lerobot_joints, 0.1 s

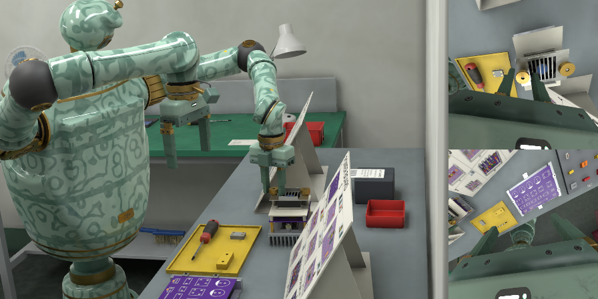R joints 129 29 -103 95 -98 110 -152, 464 -121 345, 0 0 -100, 0 -100 0, 110. L joints 114 51 -122 112 117 -82 167, 445 259 130, -1 1 -100, 100 -6 -1, 35. Torso joints 334. Base. Camera 1280 -1210 754, -53 80 -29, 84 53 -8
{"right_j1.pos": 128.6, "right_j2.pos": 28.8, "right_j3.pos": -103.1, "right_j4.pos": 95.4, "right_j5.pos": -98.2, "right_j6.pos": 110.2, "right_j7.pos": -152.1, "right_grip.pos": 100, "left_j1.pos": 114.0, "left_j2.pos": 50.6, "left_j3.pos": -122.3, "left_j4.pos": 111.5, "left_j5.pos": 117.0, "left_j6.pos": -81.8, "left_j7.pos": 167.2, "left_grip.pos": 32, "t1.pos": 334.2, "forward.pos": 0.0, "left.pos": 0.0, "turn_left.pos": 0.0}

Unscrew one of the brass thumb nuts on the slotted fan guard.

{"right_j1.pos": 128.5, "right_j2.pos": 28.7, "right_j3.pos": -103.1, "right_j4.pos": 95.4, "right_j5.pos": -98.2, "right_j6.pos": 110.3, "right_j7.pos": -152.1, "right_grip.pos": 100, "left_j1.pos": 113.7, "left_j2.pos": 50.9, "left_j3.pos": -122.0, "left_j4.pos": 111.7, "left_j5.pos": 116.9, "left_j6.pos": -82.0, "left_j7.pos": 164.9, "left_grip.pos": 32, "t1.pos": 334.2, "forward.pos": 0.0, "left.pos": -0.1, "turn_left.pos": 0.0}
